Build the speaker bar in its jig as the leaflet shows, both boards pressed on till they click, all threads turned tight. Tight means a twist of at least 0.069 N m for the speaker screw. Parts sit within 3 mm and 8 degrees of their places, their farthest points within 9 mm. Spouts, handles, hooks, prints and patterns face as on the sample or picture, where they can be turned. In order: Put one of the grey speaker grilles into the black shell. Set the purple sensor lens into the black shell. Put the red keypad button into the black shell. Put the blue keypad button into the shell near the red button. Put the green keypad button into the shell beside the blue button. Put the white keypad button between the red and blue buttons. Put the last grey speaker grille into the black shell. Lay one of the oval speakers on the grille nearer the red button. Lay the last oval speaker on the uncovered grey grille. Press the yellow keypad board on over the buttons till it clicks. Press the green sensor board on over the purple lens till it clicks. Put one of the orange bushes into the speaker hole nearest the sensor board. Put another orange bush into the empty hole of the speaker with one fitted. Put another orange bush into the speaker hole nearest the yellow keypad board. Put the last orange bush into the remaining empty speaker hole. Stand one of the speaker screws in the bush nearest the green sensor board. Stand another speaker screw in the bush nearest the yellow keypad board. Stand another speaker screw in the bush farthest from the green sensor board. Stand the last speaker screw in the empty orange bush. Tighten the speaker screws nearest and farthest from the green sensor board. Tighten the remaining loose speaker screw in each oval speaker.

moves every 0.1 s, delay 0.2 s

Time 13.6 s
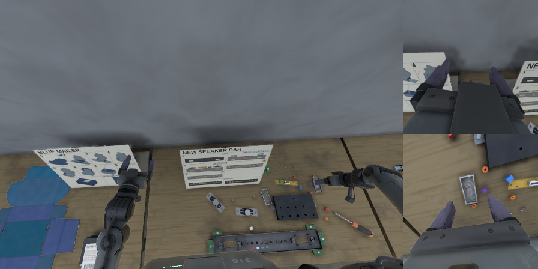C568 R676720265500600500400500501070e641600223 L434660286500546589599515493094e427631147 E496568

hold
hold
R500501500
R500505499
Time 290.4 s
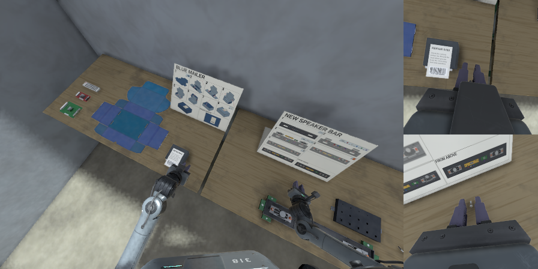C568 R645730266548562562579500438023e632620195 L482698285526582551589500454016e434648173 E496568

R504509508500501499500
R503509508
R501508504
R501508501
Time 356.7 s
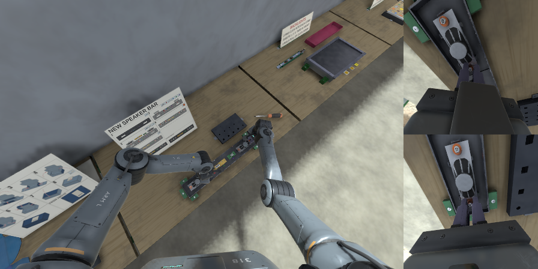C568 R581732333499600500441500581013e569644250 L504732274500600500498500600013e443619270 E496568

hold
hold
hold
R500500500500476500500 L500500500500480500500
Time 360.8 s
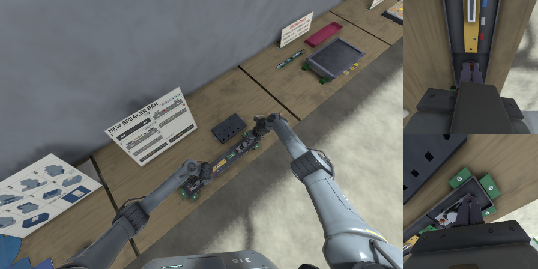C568 R584733328500600500600500506008e593625264 L506733269500600500538500407008e440650226 E496568

R499501500500557500500 L500500500500544499500
R499501500501557500500 L500500500500544499500
R498501500501558500500 L500500500500544500500
R498501500501558501500 L500500500500544500500
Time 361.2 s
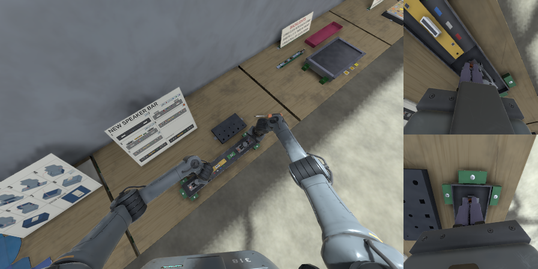C568 R584733328501600500569499427008e592629260 L506733269500600500471500404008e438645236 E496568

R498501500500558501500 L500500501500544500500
R498501501500558501500 L500500501500544500500
R498501501501558501500 L500500501500544500500
R499501501501558500500e488516484 L500500501500544500500
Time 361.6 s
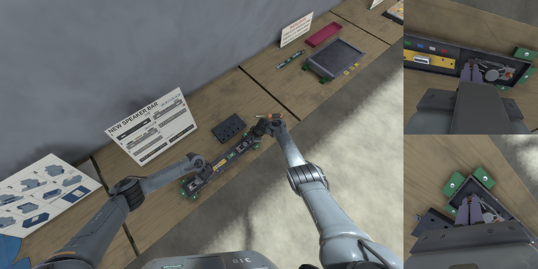C568 R585733327501600500487500401008e591634255 L506733269500600500417500444008e438639245 E496568

R499501501500558500500 L500500501500544500500
R499501501501558501500 L500500501500544500500
R499501501501557500500 L500501501500544500500
R499501501500558500500 L500501500500544500500
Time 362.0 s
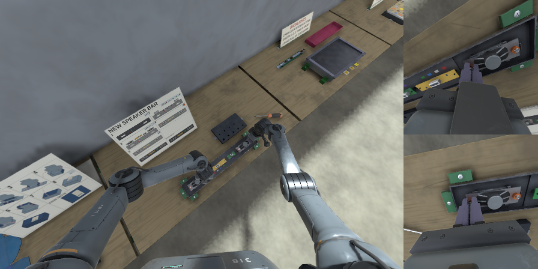C568 R582731333501600499416500446008e583638255 L504732274500600500400500507008e437632257 E496568

R499501501500558500500 L500501500500544500500
R499501501501558500500 L500501500500545500500
R499501500501558500500 L500501500500545500500
R499501500501558500500 L500501500500544500500
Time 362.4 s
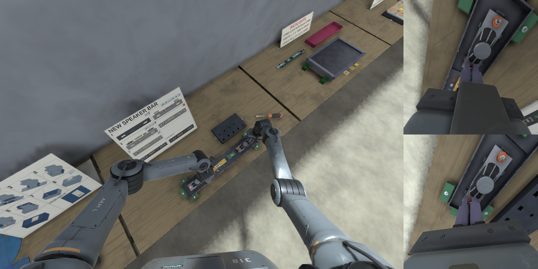C568 R582732333501600499405501531008e576642250 L504732274500600500426500568008e439626264 E496568

R499501500501554500510 L500501500500541500510
R499501500500533500505 L500501500500525500505
R499501499500511501500 L500501500500508500500
L500501500500501500500
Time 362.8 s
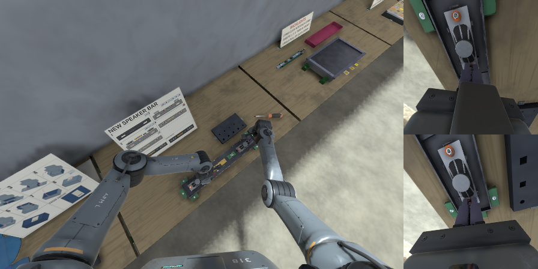C568 R582732333501600500461500592008e568644249 L504732274500600500484500599008e443620269 E496568

R500501499500500500500
hold
hold
hold
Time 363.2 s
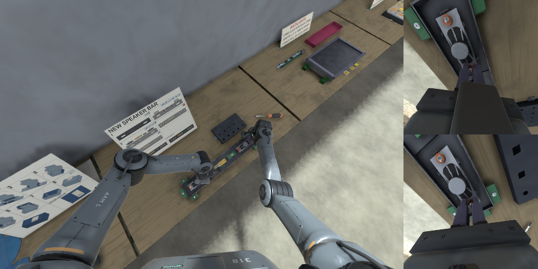C568 R581732333500600500471500596013e567644250 L504732274500600500491500600013e443619270 E496568

R500500501500475500500 L501499500500481500500
R500499501500451500500 L501498500500462500500
R501499500500443500500 L500499499500455500500
R500500500500446500500 L499500500500458500500
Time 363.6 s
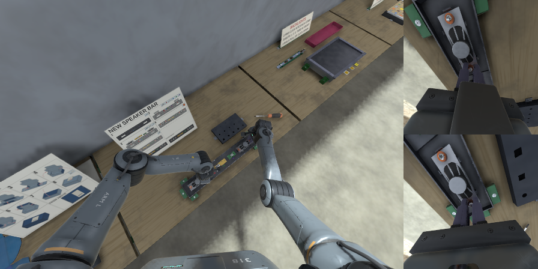C568 R581732333500600500457500590013e569644250 L504732274500600500480500598013e443620269 E496568

R500500500500467500500 L499500500500475500500
L499500500500492500500
L500500500
R500500500500498500500 L500500500500499500500
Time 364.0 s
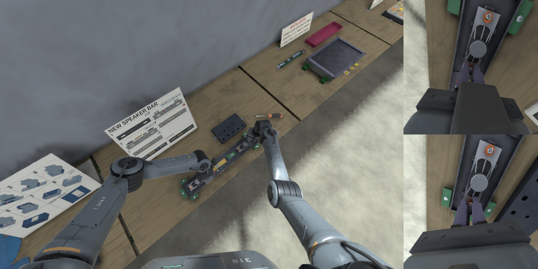C568 R582731333501600500408501539013e575643249 L504731274500600500431500572013e439625265 E496568

R500500500500480500500 L500500500500485500500
R500499501500457500500 L500500500500467500500
R500499501500445501500 L500501500500457500500
R500500500499442501500 L500501500500455501500
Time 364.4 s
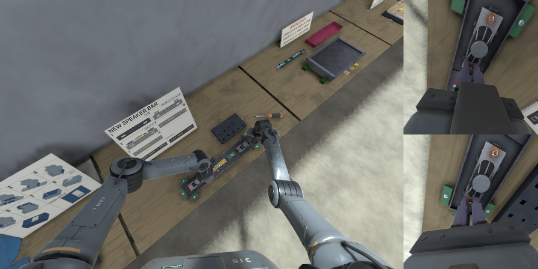C568 R582731333501600500403500526013e576643250 L504731274500600500424500565013e438626264 E496568

R500500500500442500500 L500500500500455501500
R500500500500442500500 L500500500500456500500
R500500500500443500500 L500500500500455500500
R500500501500443500500 L500500500500455500500
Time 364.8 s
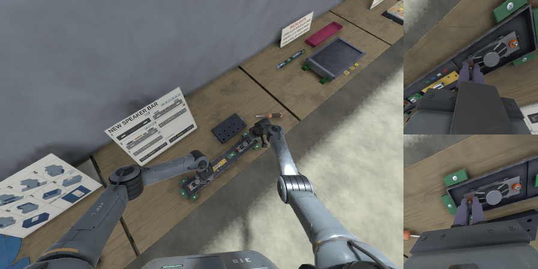C568 R582731333500600500418500443013e583639254 L504731274500600500400500503013e437632257 E496568

R500500500499442500500 L500500500500456500500
R500500500499442500500 L499501500500456500500
R500499500500442501500 L500500500500455501500
R500500500500442501500 L500500499500455501500
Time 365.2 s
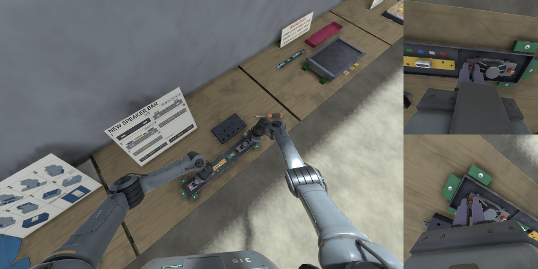C568 R581731333501600500492500400013e588632261 L504731274500600499420500440013e436638250 E496568

R500500500500442500500 L501500499501455500500
R499500500500442500500 L500500500501455500500
R499500500500442500500 L500500500500456500500
R500499500500442500500 L501500500500456500500
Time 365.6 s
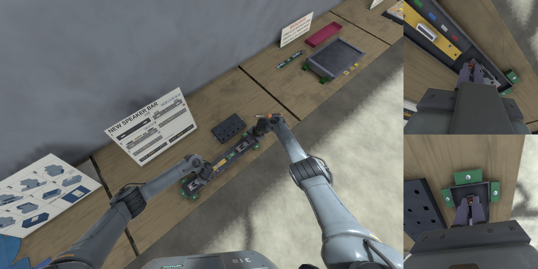C568 R582731333500600500572500431013e590627266 L504731274500600500477500403013e436643241 E496568

R500499500500443500500 L501500500500456500500
R500500500500443500500 L500500500500456500500
R500500500500442500500 L500500500501455500500
R500500500500441500500 L500500500501455500500
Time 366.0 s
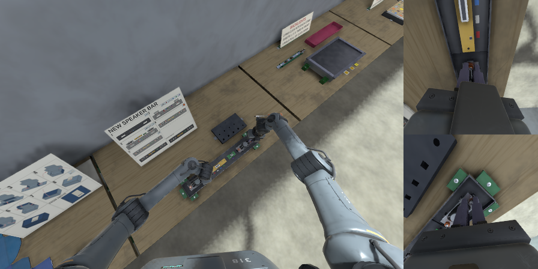C568 R581731333500600500599500512013e591623270 L504731274500600499544499410013e438648230 E496568

R500501500500442500500e498495505 L500501500500456500500
R500501500500444500487 L500501501500457500487
R499500500500462500500 L501500500500471500500
R500500500500485500500 L500500500
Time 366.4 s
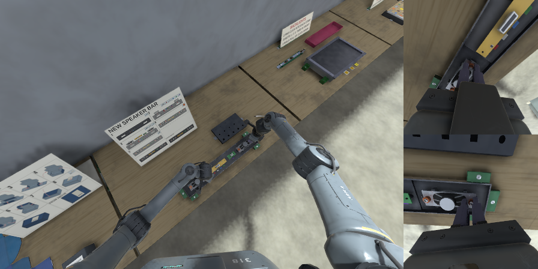C568 R582731333500600500553500585013e591620273 L504731274500600500591500458013e441651220 E496568

R500500500 L500500501501499500500
hold
hold
hold
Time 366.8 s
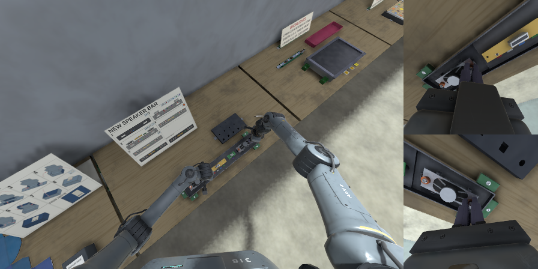C568 R582732333500600500522500598008e591619273 L504732274500600500599500483008e441652217 E496568

hold
R499500500499523500500 L500500501500518500500
R499500500499547500500 L500500501500536500500
R498500500500555500500 L500500501500542500500
R498500499500556501500 L500500501501543500500
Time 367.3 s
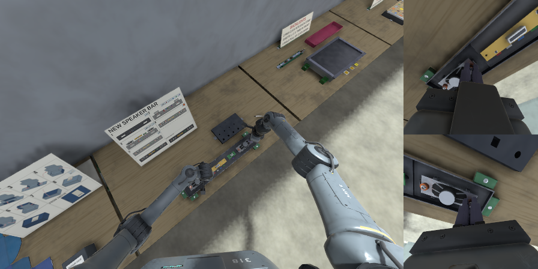C568 R582732333500600500544500590008e590619273 L504732274500600500594500466008e441652218 E496568

R498500499500557501500 L501500501501543500500
R498500500500557500500 L501500501500543500500
R498500500500556500500 L501500501500543500500
R498500500500556501500 L501500501500543499500e494490528
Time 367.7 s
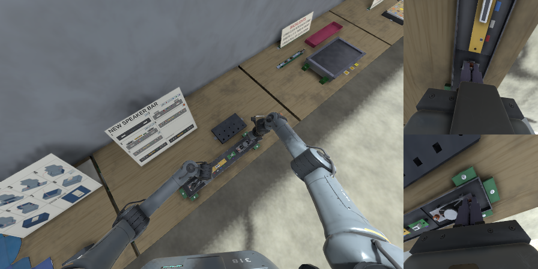C568 R584733328500600500597500525008e593623265 L506733269500600500555500417008e441651222 E496568

R498500500500556501500 L501500501500543499500
R498500500500556501500 L501500501500543500500
R498500500500556501500 L501500500500543500500
R498500500500556501500 L501500500500543499500
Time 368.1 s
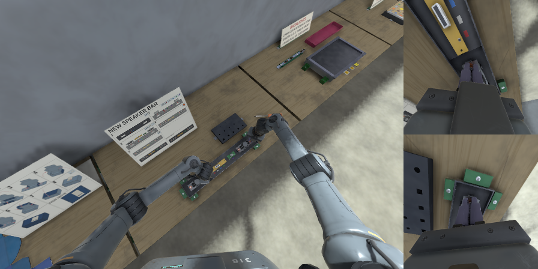C568 R582731333501600500584499445008e590625268 L504731274500600500495500400008e437645237 E496568

R498500500500557501500 L501500500500543499500
R497500500500557500500 L500500500500543500500
R497500501500556500500 L500500500500542500500
R498500501501556501500e492514485 L500500500500543500500
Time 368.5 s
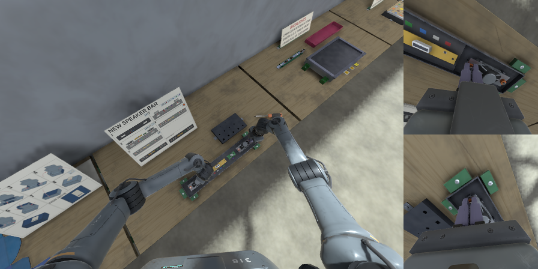C568 R582731333500600500514500401008e590629264 L504731274500600500436500423008e436640246 E496568

R498500501501556501500 L500500500500543500500
R498500501501557501500 L500500500500542500500
R498500501501557500500 L499500500500542500500
R498500501500557500500 L499500500500542500500
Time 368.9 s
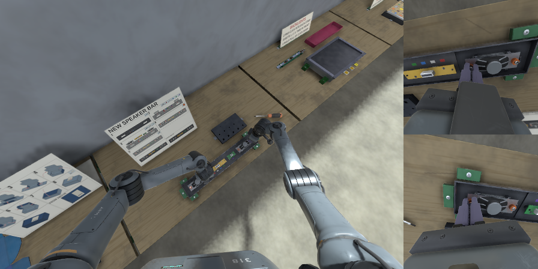C568 R585733327500600500435500424008e589636253 L506733269500600500403500478008e439636249 E496568

R499500502500556501500 L499501500500541500500
R499500502501556501500 L499501500500541500500
R499500501501557500500 L499501500500542500500
R499500501501557500500 L499501500500542500500
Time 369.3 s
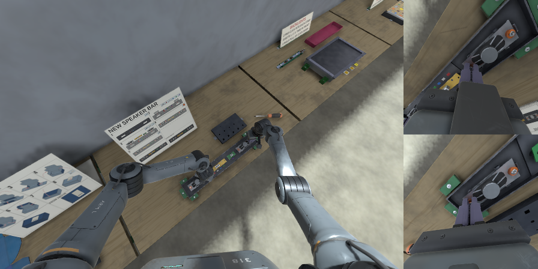C568 R584733327500600499400500498008e583641248 L506733269500600500408500540008e440631256 E496568

R499501501501556500500 L499501500500542500500
R500501501501556500500 L498501501500542500500
R500501501500557500500 L498501501500542500500
R500501500500553501510 L498501500500539500510
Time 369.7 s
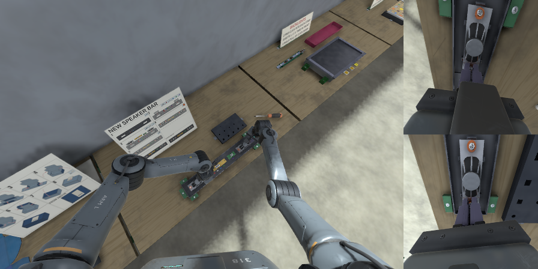C568 R584733327501600500433501574008e575645244 L506733269500600500450500587008e443625262 E496568

R500501500501533500505 L499501500500523500505
L499501500500508500500
R500501500500502500500
hold
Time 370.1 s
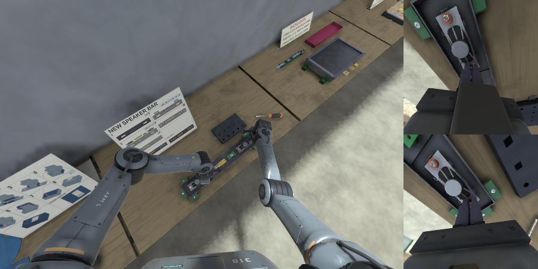C568 R584733328500600500487500599008e569645245 L506733269500600500493500600008e446620266 E496568

hold
L499501500
hold
hold
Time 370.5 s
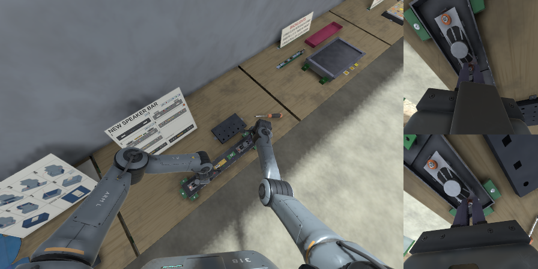C568 R584733328500600500488500599013e569645245 L506733269500600500494500600013e446619266 E496568

hold
R500500499500477500500 L500500500500481501500
R500499499500453500500 L500500500500463501500
R501499499500445500500 L501500499500457500500
R501500500500444500500 L500500500500457500500
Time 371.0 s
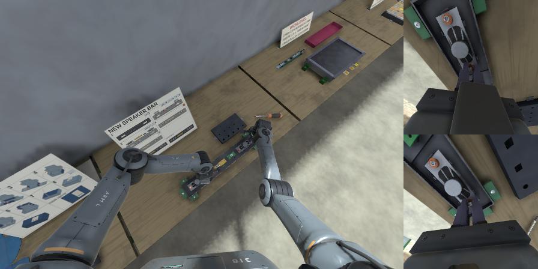C568 R584733328500600500474500597013e570645244 L506733269500600500483500599013e445621265 E496568

R500500500500444500500 L500500501500457500500
R500500500500445500500 L500500500500458500500
R500500500500445501500 L500500500500458500500
R500500500499445501500 L500500500500458500500
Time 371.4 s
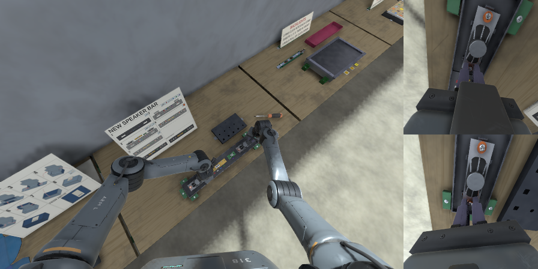C568 R584733327501600500410500544013e577644244 L506733269500600500427500568013e442627260 E496568

R500499501500445500500 L500500500500458500500
R500499501500445500500 L500500500500458500500
R500500500500445500500 L500500499500458500500
R500500501500446500500 L500500500500458500500
